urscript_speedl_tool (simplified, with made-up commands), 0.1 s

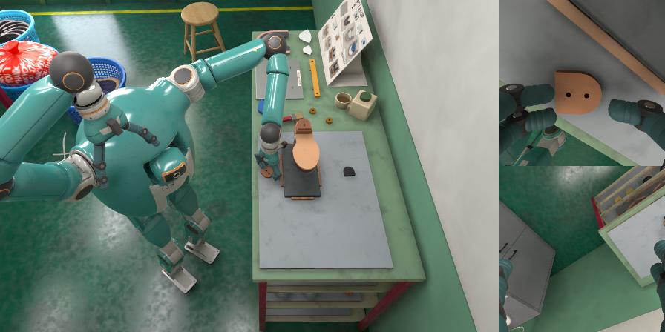R -286 652 488, 16 98 -11, 58 -1 82, 126, tips 0 -75 146, 12 74 147, -12 74 147. L 46 1193 829, -1 100 1, 56 2 -83, 43, tips 0 31 129, 12 -30 130, -12 -29 130. Base. Camera 1225, -2 81 58, 100 2 0

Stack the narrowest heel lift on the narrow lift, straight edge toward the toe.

right: speedl(in_tool([0.000, 0.000, 0.000, 0.00, 0.00, 0.00]), a=5)
right: rq_move(0)
right: set_thumb([0.000, 0.000, 0.000])
right: set_index([0.000, 0.000, 0.000])
right: set_middle([0.000, 0.000, 0.000])
left: speedl(in_tool([0.000, 0.000, 0.000, 0.00, 0.00, 0.00]), a=5)
left: rq_move(168)
left: set_thumb([0.000, 0.000, 0.000])
left: set_index([0.000, 0.000, 0.000])
left: set_middle([0.000, 0.000, 0.000])
set_base([0.000, 0.000, 0.00])
